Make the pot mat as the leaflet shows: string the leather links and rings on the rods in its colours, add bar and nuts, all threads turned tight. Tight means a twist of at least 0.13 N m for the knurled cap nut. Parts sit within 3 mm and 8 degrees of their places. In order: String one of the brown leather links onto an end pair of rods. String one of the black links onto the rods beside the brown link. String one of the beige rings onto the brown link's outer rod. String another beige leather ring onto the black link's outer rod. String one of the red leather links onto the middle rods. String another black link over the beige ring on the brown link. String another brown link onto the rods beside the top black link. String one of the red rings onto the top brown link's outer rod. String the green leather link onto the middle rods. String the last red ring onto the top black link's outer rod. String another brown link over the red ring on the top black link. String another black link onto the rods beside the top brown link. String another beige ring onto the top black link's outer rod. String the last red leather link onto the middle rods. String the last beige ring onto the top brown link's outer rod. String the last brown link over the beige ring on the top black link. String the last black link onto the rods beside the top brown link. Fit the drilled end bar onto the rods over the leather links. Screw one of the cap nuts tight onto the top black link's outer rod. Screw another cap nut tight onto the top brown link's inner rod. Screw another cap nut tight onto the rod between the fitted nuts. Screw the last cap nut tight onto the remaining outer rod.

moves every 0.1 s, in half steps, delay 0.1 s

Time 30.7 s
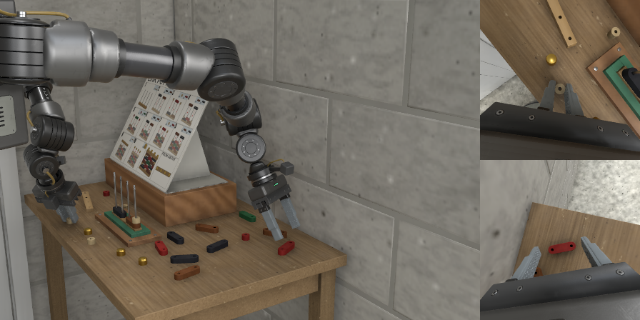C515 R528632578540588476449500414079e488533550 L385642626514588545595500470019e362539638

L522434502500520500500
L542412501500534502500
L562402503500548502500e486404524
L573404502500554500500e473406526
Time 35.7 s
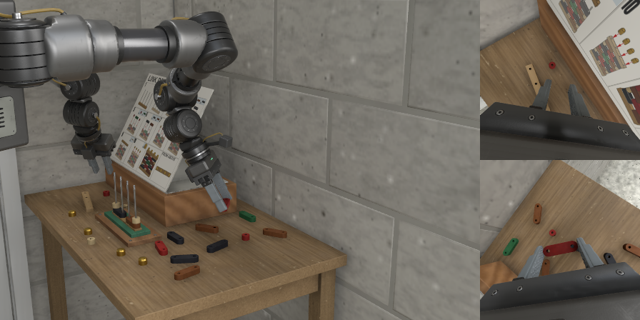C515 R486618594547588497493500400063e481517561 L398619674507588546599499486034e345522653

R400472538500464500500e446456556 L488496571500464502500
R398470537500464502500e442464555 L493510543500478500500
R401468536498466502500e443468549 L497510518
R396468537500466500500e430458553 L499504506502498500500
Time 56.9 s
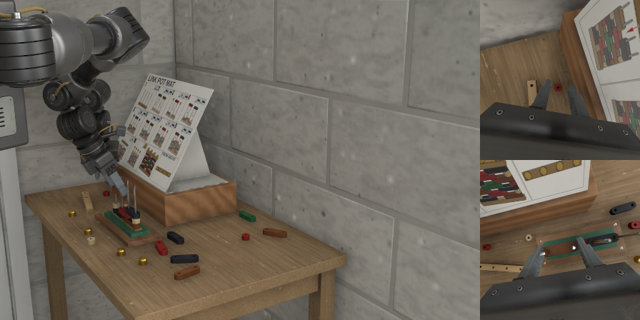C515 R420624625540588525553500415063e433521591 L396631684498588547600500504034e349533649

R499534496500500500512
R500516500
R500506500 L498500502
hold
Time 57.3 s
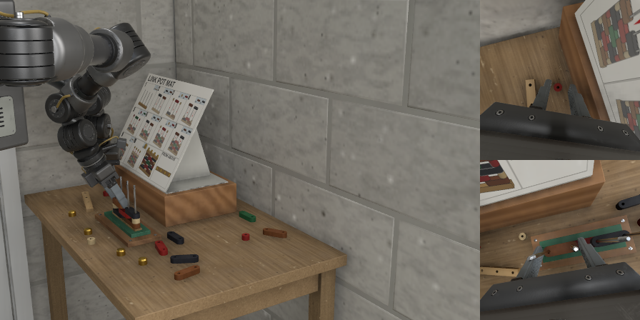C515 R420629625540588525553500415075e433527591 L396632684498588547600500504034e349534649

R500500500
hold
R496498497
R484490489
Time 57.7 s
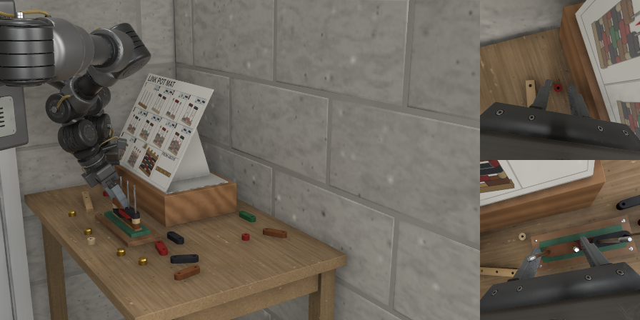C515 R420629625540588525553500415075e433527591 L396632684498588547600500504034e349534649

R472474483
R470444483
R486416489500500500503e497434504
R525410510503502496500e507410497
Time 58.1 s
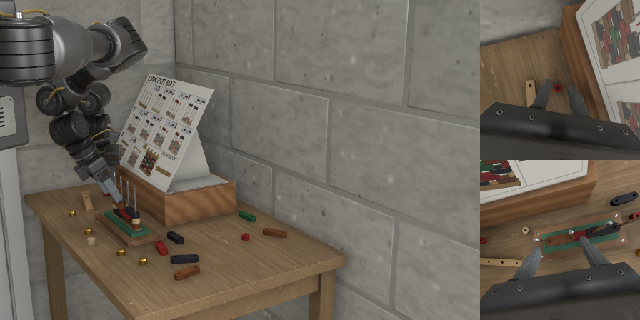C515 R415621622540588525554500416075e431523592 L396632684498588547600500504034e349534649

R564422529503504494500e522414490
R597444527503502492500
R612464509503496494500
R618480484503488496500
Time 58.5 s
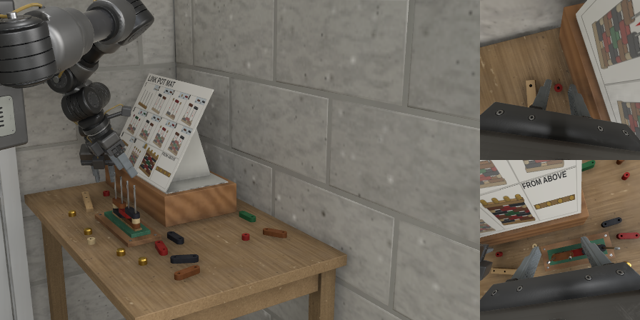C515 R431607626543586527553499416078e441506588 L396632684498588547600500504034e349534649

R615486467502482498500
R608490451500478500500e629488425 L500498498
R600492448497476504500e638500406
R601500452495476507500e643520385
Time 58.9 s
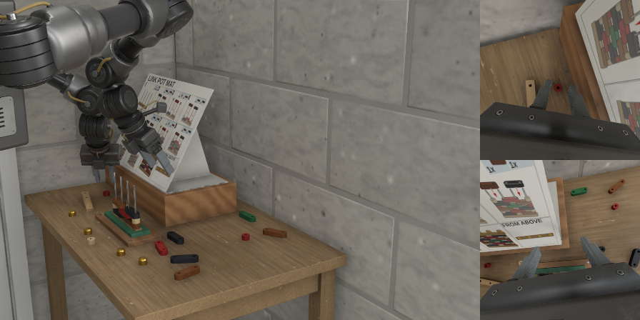C515 R454604618539586533565500424078e466503574 L396632684498588547600500504034e349534649

R608508464492480509500e623522383
R612524487492490509500e587528407
R607536514495502507500
R601546538495510503500
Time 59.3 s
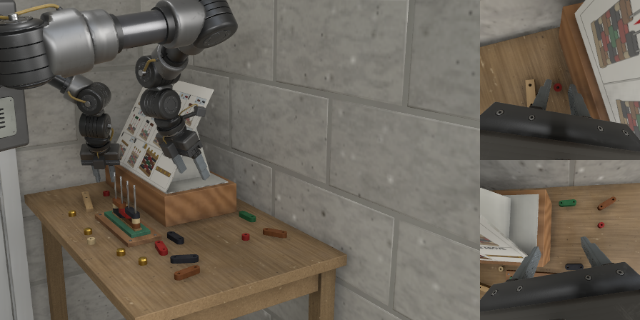C515 R476609615531590531571500429078e485509555 L396632684498588547600500504034e349534649

R597548551498514500500e506564499
R594552557500516498500
R592556556505516497500
R582560557505514495500
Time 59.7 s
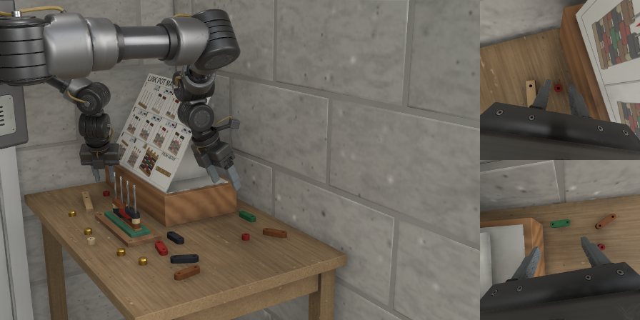C515 R495619626534590528563500422078e484521557 L396632684498588547600500504034e349534649

R567562550505514495500
R539558535
R513546516502504498500
R501528506
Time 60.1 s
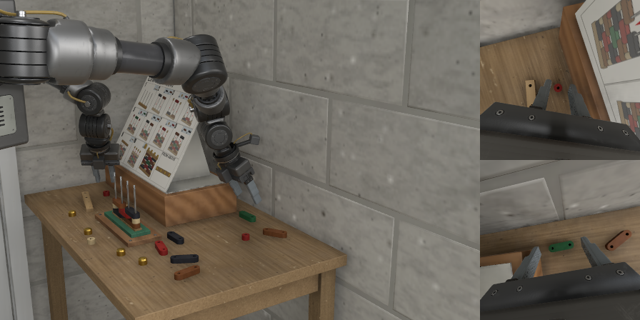C515 R505630633538589527558500419078e479531563 L396632684498588547600500504034e349534649

hold
hold
hold
hold
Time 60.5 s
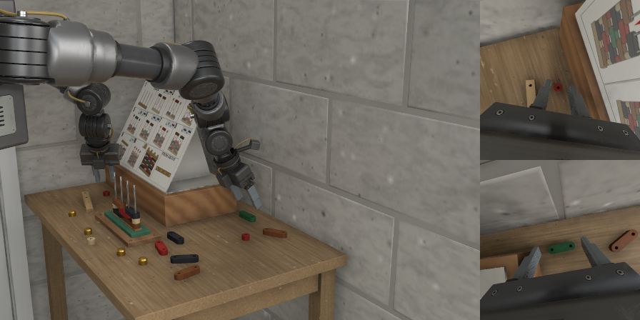C515 R505632633538588527558500418078e477534564 L396632684498588547600500504034e349534649

hold
hold
R498498500
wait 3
L500514500
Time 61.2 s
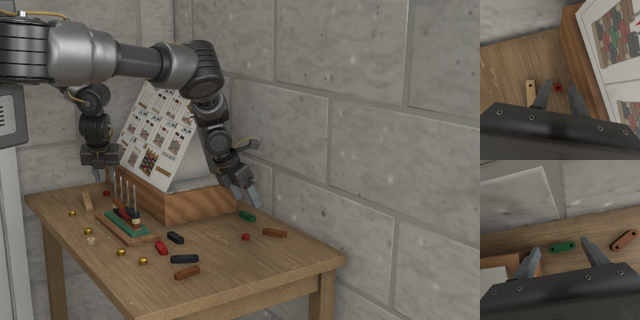C515 R505632633538588527558500418078e477534564 L396632684498588547600500504034e349534649

L500530498
L500542498
L500542500
L500532500
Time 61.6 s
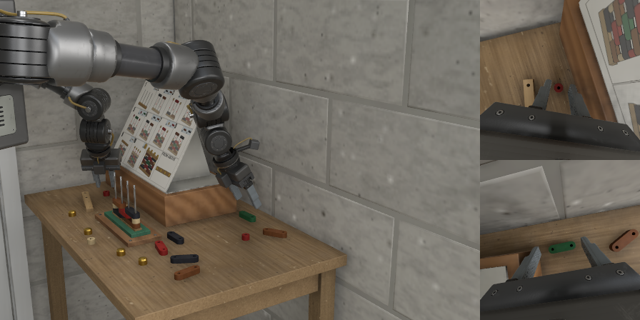C515 R505632633538588527558500418078e477534564 L396638684498588547600501504034e350539647

L500520498500500498475
hold
hold
hold
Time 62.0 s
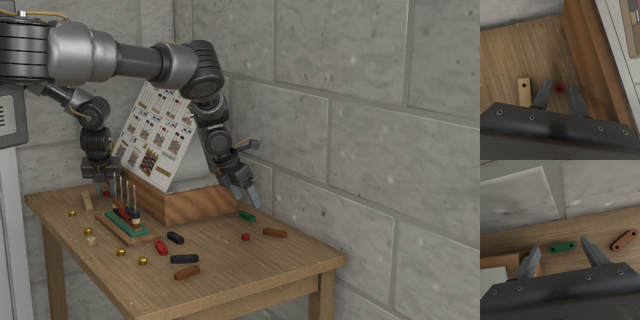C515 R505632633538588527558500418078e477534564 L396642684498588547600500504021e350541647

hold
L500500500
L500498500
L500482498
L501462492500504500500
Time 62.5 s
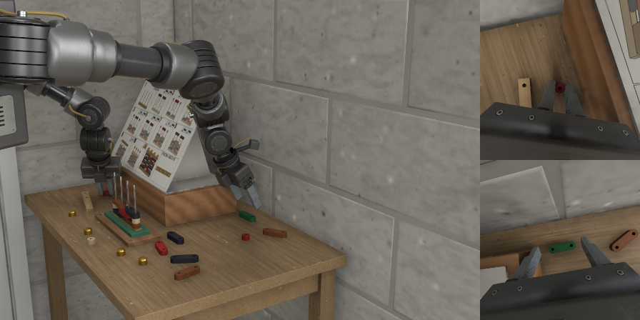C515 R505632633538588527558500418078e477534564 L396642684498588547600500504019e350541647

L508438475500518500500
L516424454500530502500
L526420433500542500500e486426520
L531428414500550500500e491428515
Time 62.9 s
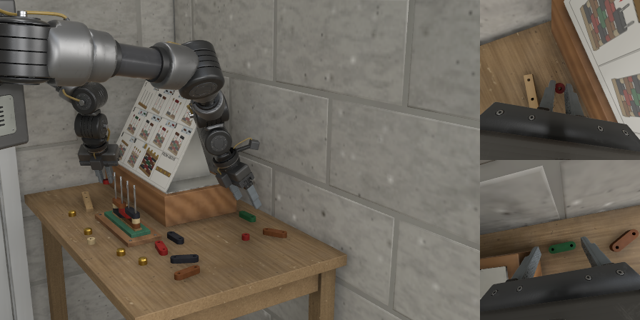C515 R505632633538588527558500418078e477534564 L399629678505588547599500490019e347532651

R500500500 L533438404500556502500
L535442401500558502500
L537444401498558502500
L535444401498558500500
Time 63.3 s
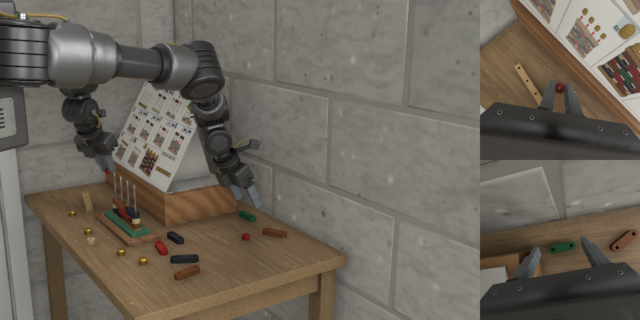C515 R505632633538588527558500418078e477534564 L406615656524588541586500449019e346517652

L538444399500558500500
L535448401500554500500e516454487
L534462408498542500500
L528478422498532500500
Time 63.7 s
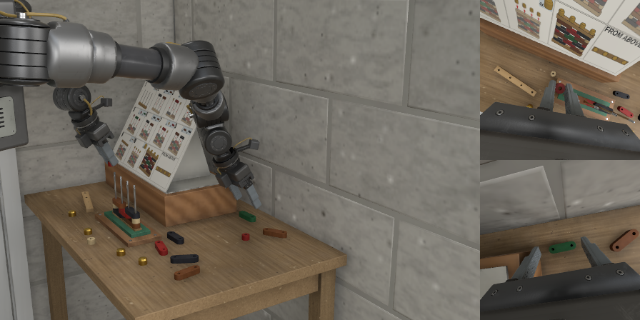C515 R505632633538588527558500418078e477534564 L414604637537588529562500421019e349508650

L519500446500520500500
L508514475500510500500
L503514492
hold
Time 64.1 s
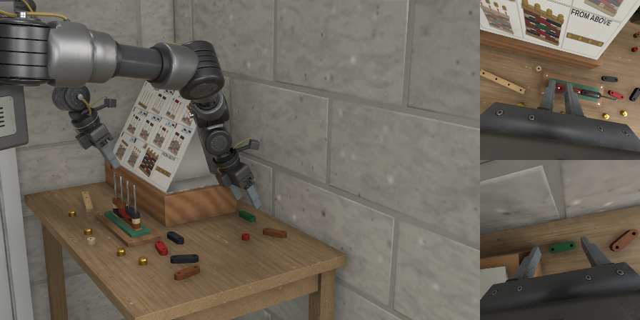C515 R505632633538588527558500418078e477534564 L416606630540588525554500416019e352509648

hold
hold
L498504500
L498510500
L498514500
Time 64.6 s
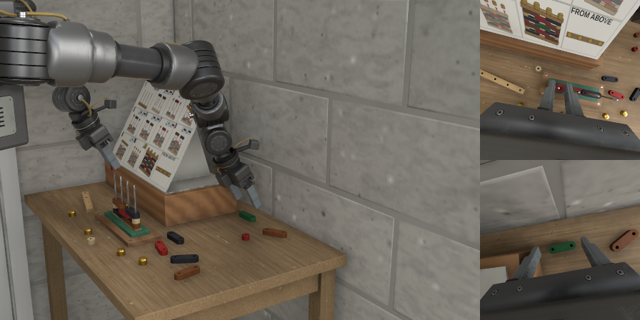C515 R505632633538588527558500418078e477534564 L416606630540588525554500416019e352510648

L498514500
L500510500
hold
hold
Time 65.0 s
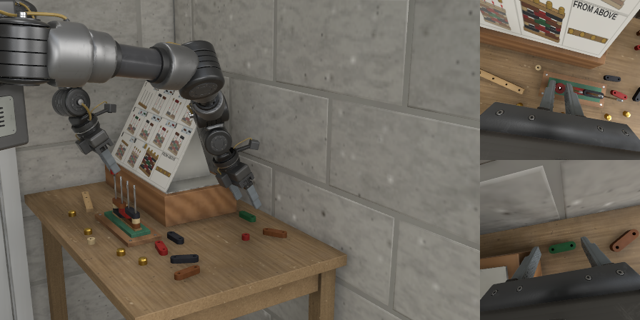C515 R505632633538588527558500418078e477534564 L416609630540588525554500416019e352512648

hold
R500514500 L498510500
R500530500 L498522500
R498544500 L500538500
R500542500 L500552500
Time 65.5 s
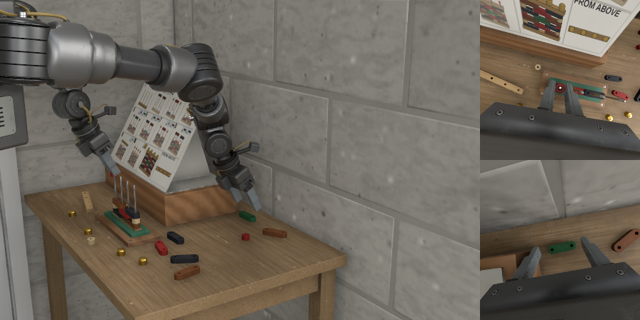C515 R505636633538588527558500418078e475538565 L416611629540588526554500416019e353516648

R500532500 L500558500
R500520500 L500556500e505542493
R500508500 L500544500
R498502500500500500474 L498532498500500500512
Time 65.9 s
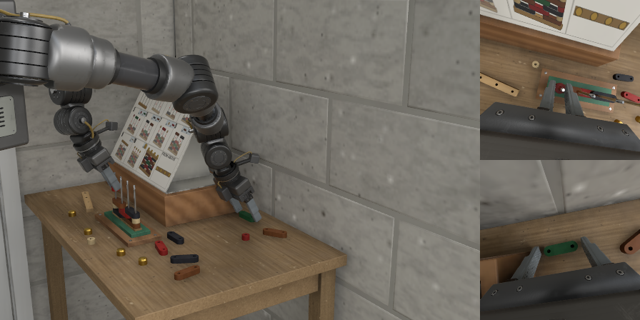C515 R505642633538588527558500418078e473543565 L416623630539588525554500416019e353524648

L500514498
L500504500
hold
hold
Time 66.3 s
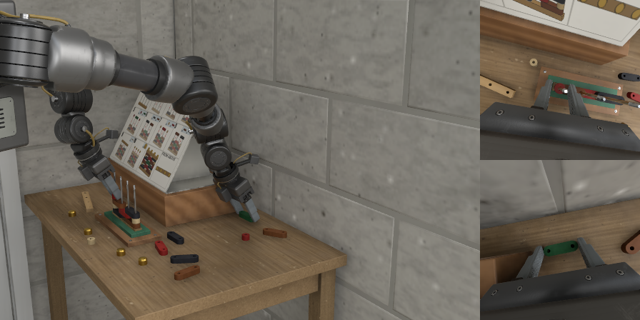C515 R505642633538588527558500418064e473543565 L416626630540588525554500416031e353526648

hold
R500498498 L498498498
R498482498 L487492494
R491464492 L470484495500498502500
R470442477 L450484518495486507500
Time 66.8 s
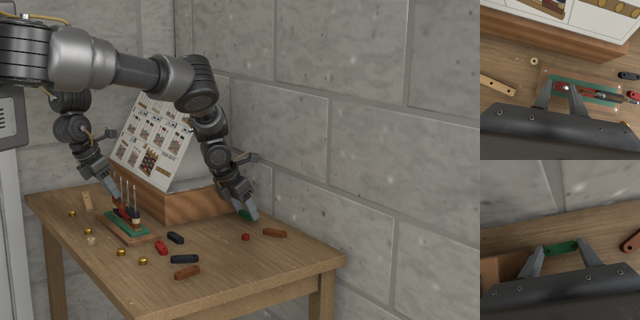C515 R504639633538588527558500418063e475539564 L413624629539588525555500416031e352525648

R446434460500502500500 L441490549490470512503
R428438447 L447504572482452519500
R415452441 L464516583476438524500
R409462438498502500500 L476524583469432525500e496512501
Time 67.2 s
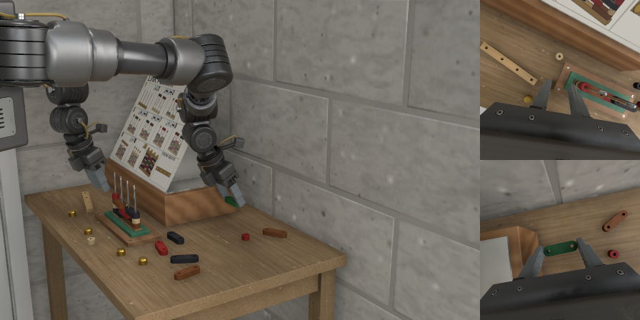C515 R490626623539588527557500418063e484529557 L403625641520595524577499437034e347523652

R407466441 L482524580468434521500e502520498
R399466448 L485522579469438515500e496524499
R394464457498502502500 L484520572472444511500e503530496
R391460473e454462557 L489520553479460506500
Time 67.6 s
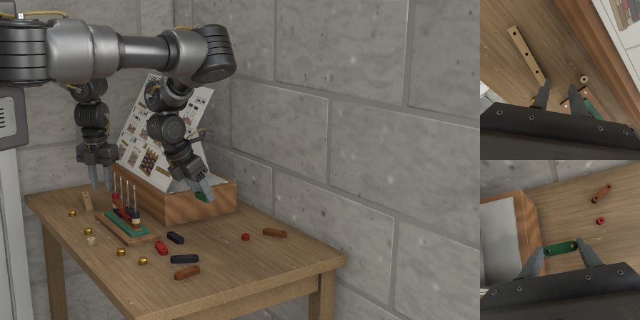C515 R471619612539588527556501417063e482524560 L400629657502600506597500476034e347528652

R391460485498504500500e425440583 L493526527487476502500
R391456498e401422593 L498518510494490501500
R389454507e390422587 L500508502498496500500
R392454516498502500500e386430574 L500498500
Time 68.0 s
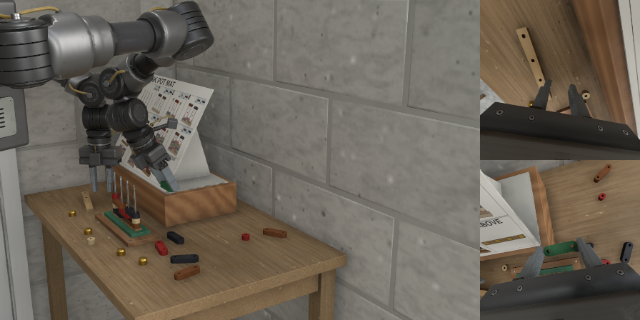C515 R449610611539588526555500417063e465510576 L399633661500600499599500487034e348532650

R393458518e382438563
R404470518e392452549
R418482518500502500500e413474536
R445502513e445500523
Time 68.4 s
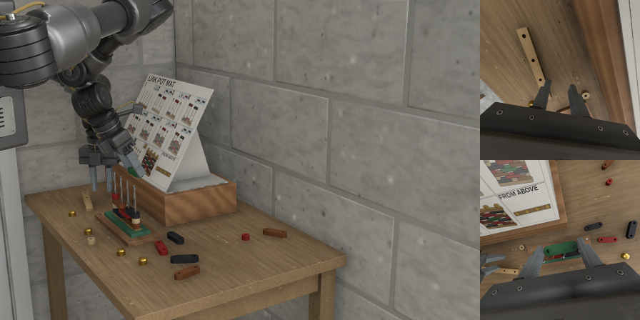C515 R429604614540588525554500416063e443501586 L399633661500600500599500487034e347532651

R470512509
R489512502
hold
hold
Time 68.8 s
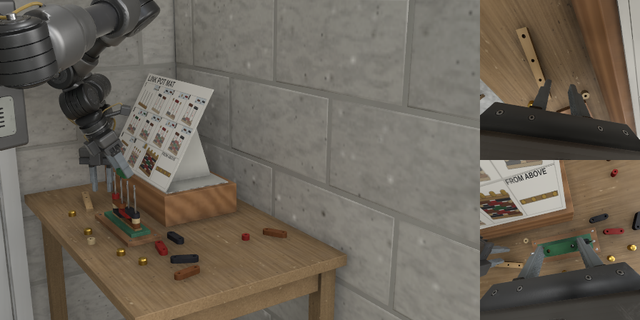C515 R425606615540588525554500416063e440503588 L399633661500600500599500487034e347532651

R500500500
hold
R500502500
R500506500
R500510500
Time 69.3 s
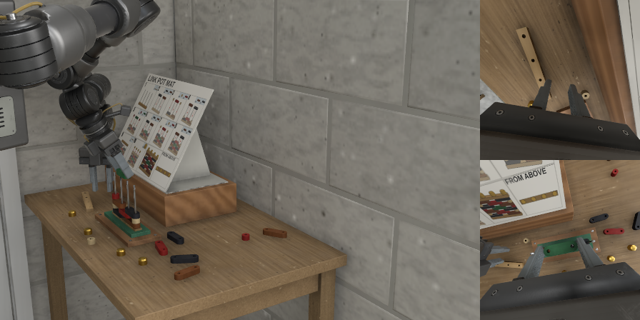C515 R425606615540588525554500416063e440503588 L399633661500600500599500487034e347532651

R500514500500502500500
R500514500
R500508500500500500500
hold
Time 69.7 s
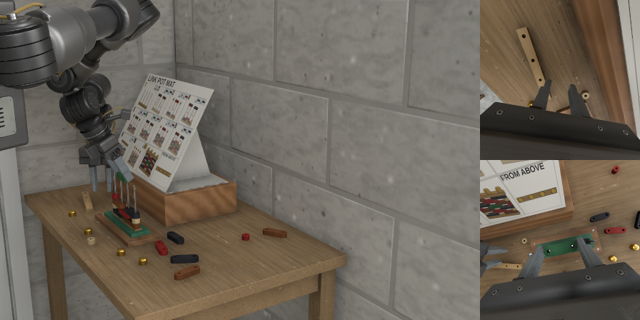C515 R425609616540588525553500415063e439505588 L399633661500600500599500487034e347532651

hold
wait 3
R500500498
hold
hold
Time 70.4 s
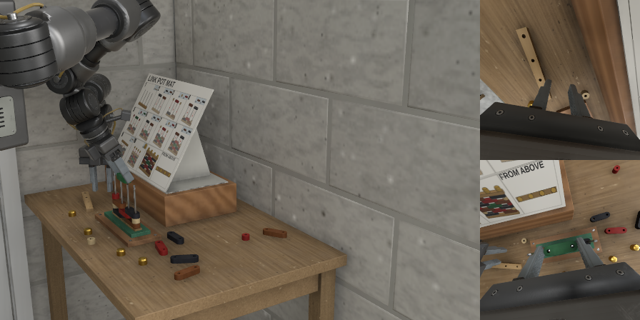C515 R425609615540588525553500415063e439505588 L399633661500600500599500487034e347532651

hold
R500508500
R500520500
R500538500
R500552500
